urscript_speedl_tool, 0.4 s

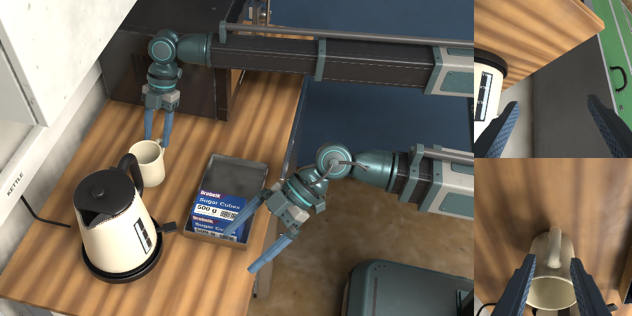R -197 884 783, -16 93 -33, 90 1 -43, 40. L 11 804 438, -69 60 -41, 51 0 -86, 80. Camera 976, 0 77 63, 100 0 0

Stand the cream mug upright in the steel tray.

speedl(in_tool([0.011, 0.003, 0.000, 0.00, 0.05, 0.00]), a=5) # right
rq_move(128) # right
speedl(in_tool([0.000, 0.000, 0.000, 0.00, 0.00, 0.00]), a=5) # left
rq_move(0) # left
